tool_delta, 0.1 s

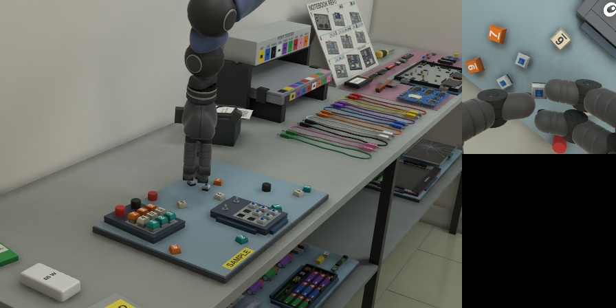R -35 588 1357, -3 99 16, 7 16 -98, 3, tips 0 -15 159, 15 14 161, -15 7 158. Base. Camera 654, 3 37 93, 100 -7 0

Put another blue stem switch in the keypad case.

R532530492500505524497t500505497i500493496m500500500 B500500500
